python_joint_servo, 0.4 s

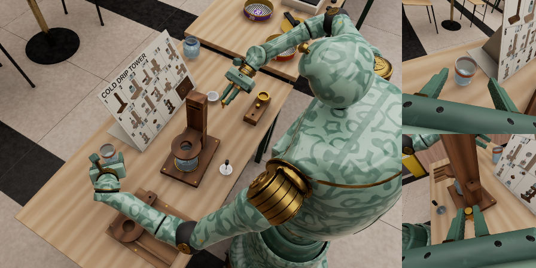R joints 90 51 -111 102 -37 33 -98, 467 -95 172, 4 87 -50, 100 -5 0, 17. L joints 31 28 4 73 -130 68 -72, 639 357 119, 72 -47 -51, -54 -84 1, 77. Torso joints 295. Base. Camera 16 566 1144, 36 -41 -84, -75 -66 0
right.servo_j([1.564, 0.898, -1.935, 1.788, -0.639, 0.574, -1.714])
right.gripper.move(0.017)
left.servo_j([0.546, 0.480, 0.064, 1.276, -2.265, 1.188, -1.260])
left.gripper.move(0.077)
torso.move(0.295)
base.move(0.000, 0.000, 0.000)

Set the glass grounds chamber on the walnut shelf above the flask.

right.servo_j([1.598, 0.571, -1.870, 1.466, -0.699, 0.922, -1.837])
right.gripper.move(0.006)
left.servo_j([0.550, 0.472, 0.070, 1.262, -2.277, 1.165, -1.245])
